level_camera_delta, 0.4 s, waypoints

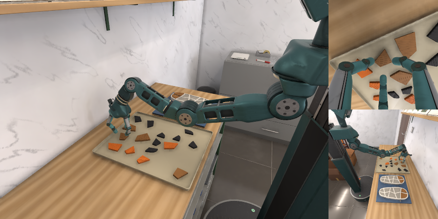R -198 571 758, 0 100 0, 98 0 20, 50, tips 0 -33 152, 29 17 152, -29 17 153. Base. Camera 622, 0 51 86, 100 -1 0

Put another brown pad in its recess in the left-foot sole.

R500535501500500501500t500500500i500500500m500500500 B500500500
